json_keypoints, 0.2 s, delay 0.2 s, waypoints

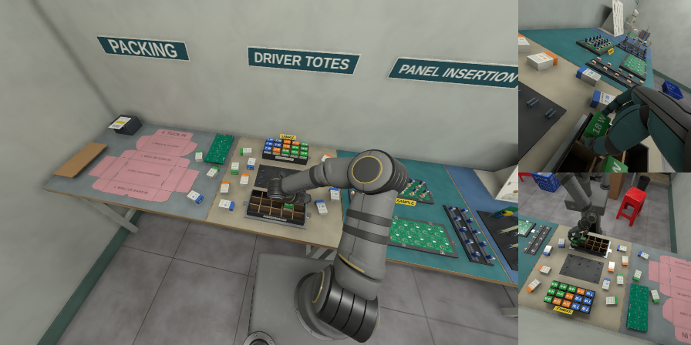R 431 32 64, 37 -4 -93, -9 -100 1, 25, tips 13 13 104, 13 65 105, 5 36 59. Base. Camera 15 168 753, 62 7 -78, 12 -99 0
{"arm": {"points": [387.1, 37.3, 175.6, 433.4, 54.6, 64.0, 429.5, 10.2, 64.4], "thumb": [12.5, 13.2, 104.4], "index": [12.7, 64.6, 105.4], "middle": [5.2, 36.1, 58.7]}, "base": [0.0, 0.0, 0.000]}

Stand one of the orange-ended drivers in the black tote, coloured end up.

{"arm": {"points": [388.2, 36.2, 186.2, 434.4, 53.6, 74.6, 430.6, 9.0, 75.0], "thumb": [12.6, 13.8, 104.4], "index": [12.7, 64.1, 105.4], "middle": [5.2, 36.2, 61.7]}}
